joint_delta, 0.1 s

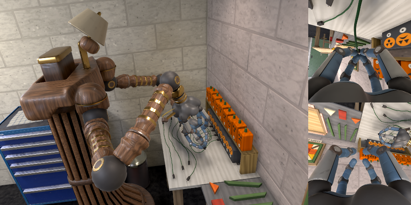R joints 79 91 -59 130 95 -92 -7, 570 -353 411, 42 11 -90, 44 84 31, 35, tips 0 -28 179, 27 0 178, 0 27 178, -27 0 178. L joints 33 77 -102 117 41 -42 -2, 650 -156 139, 40 -68 -62, 37 74 -57, 3, tips 0 15 176, 15 -7 176, 1 -8 172, -8 2 173. Torso joints 310. Base. Camera 364 -1204 986, 2 90 -44, 99 -7 -10

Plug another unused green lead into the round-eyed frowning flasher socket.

R500500500500500500500501t500500500i500500500m500500500r500500500 L524449512518416424565497t500484490i475506483m499517488r516498488 B500500500
